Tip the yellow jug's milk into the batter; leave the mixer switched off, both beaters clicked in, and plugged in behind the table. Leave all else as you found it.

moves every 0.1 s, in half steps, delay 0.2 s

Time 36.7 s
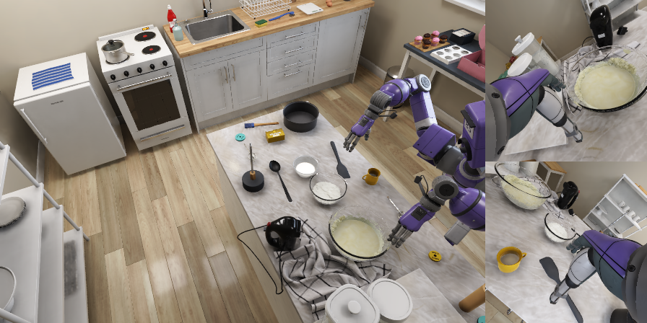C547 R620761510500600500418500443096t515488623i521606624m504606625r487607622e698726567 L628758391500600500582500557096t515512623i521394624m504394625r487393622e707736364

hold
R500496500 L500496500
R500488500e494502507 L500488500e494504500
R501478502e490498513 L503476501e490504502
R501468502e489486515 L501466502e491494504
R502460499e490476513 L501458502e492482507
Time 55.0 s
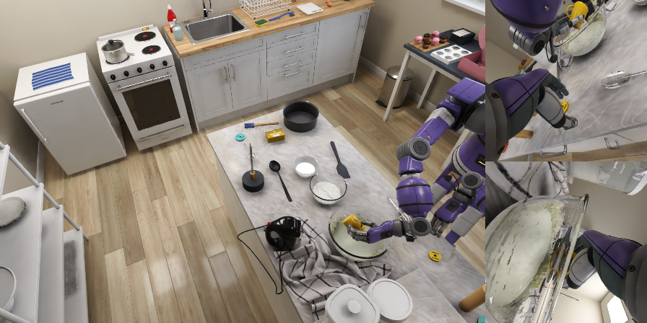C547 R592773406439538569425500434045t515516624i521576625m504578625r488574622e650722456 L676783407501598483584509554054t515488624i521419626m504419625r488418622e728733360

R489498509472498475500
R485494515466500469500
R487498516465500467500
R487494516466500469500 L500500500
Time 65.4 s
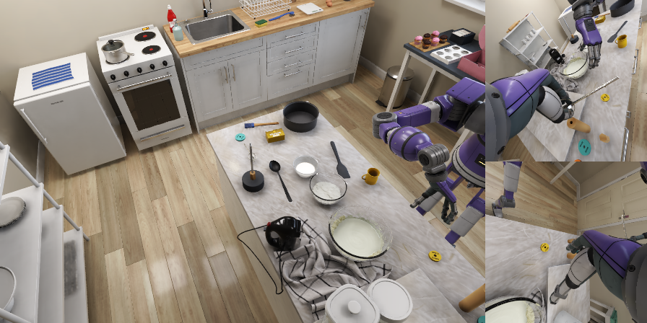C547 R651744401464587466591525467096t515488623i521604625m504606625r487607622e633717490 L689722351500600501594501465013t515469623i520444625m504436624r487443621e780696351

L500502500
hold
L500502500
hold
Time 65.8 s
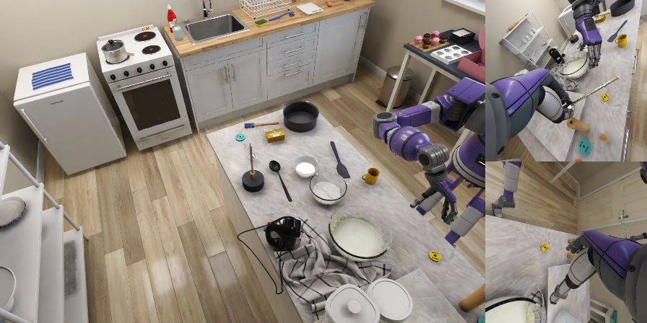C547 R651744401464587466591525467096t515488623i521604625m504606625r487607622e633717490 L689723351500600500594500465013t515469623i520444625m504436624r487443621e780696351

hold
hold
R500492500498500501500 L500492500498500501500
R500472500499500503500e512504493 L501474502e492506497
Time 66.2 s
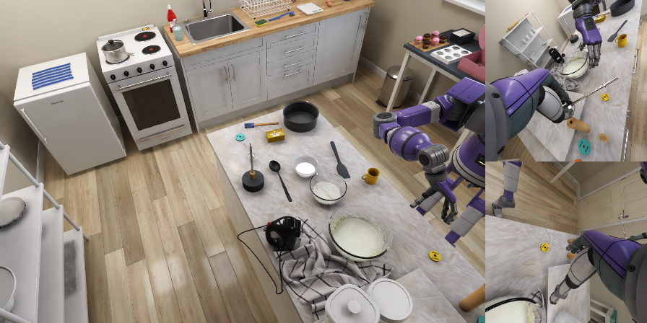C547 R651744401464587466591525466096t515488623i521604625m504606625r487607622e633717490 L689723351500600500594500465013t515469623i520444625m504436624r487443621e780696351

R502452499499500503500e523496488 L502452504499500503500e486506497
R502444499499500503500e530484490 L503444501499500503500e484500502
R501458502e532482493 L502454499e480498504
R500468500e533482497 L499468498e478500509
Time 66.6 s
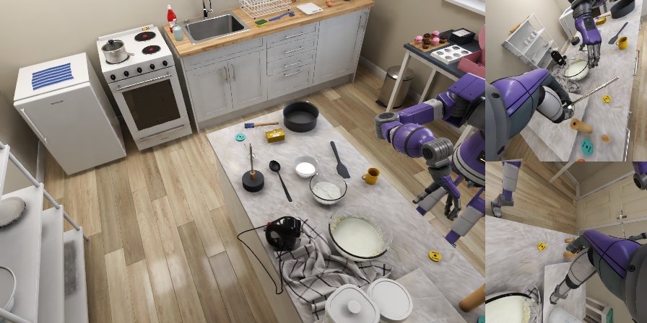C547 R651735401462586465590526466096t515488623i521604625m504606625r487607622e636716488 L689714351498600499594501465013t515469623i520444625m504436624r487443621e777697351

R497490499501500497500e528498495 L497490497503500497500e473516509
R499508498e517514493 L495508498e474528504
R498514501503500497500
L499502498
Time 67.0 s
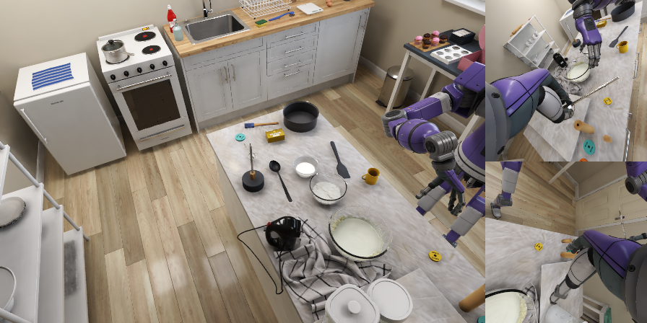C547 R651732401463587466591525467096t515488623i521604625m504606625r487607622e642715488 L689710351499600501594501465013t515469623i520444625m504436624r487443621e772699352

hold
L501498502t501483495
B499499498
B497496491
